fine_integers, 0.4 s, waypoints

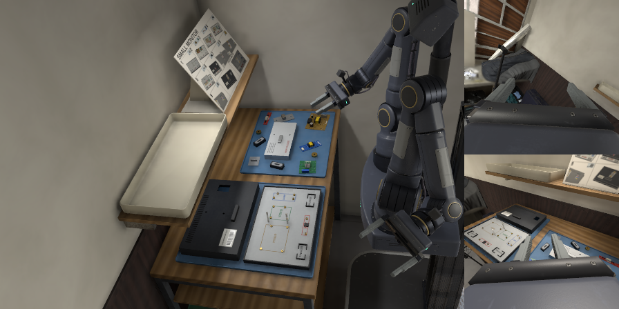R 363 -271 287, 82 45 -35, 52 -84 14, 40. L 115 468 372, 73 68 -7, 66 -67 35, 110. Base. Camera 140 1203 1370, 30 -70 -65, -95 -25 -17
36291,-27055,28733,-22976,-7771,-16653,4016,11455,46788,37210,-18045,-11200,-19336,11000,0,0,0

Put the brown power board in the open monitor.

36225,-34054,15946,-25963,-5815,-11171,4016,11485,46760,37236,-18040,-11197,-19330,11000,-11,-20,-1
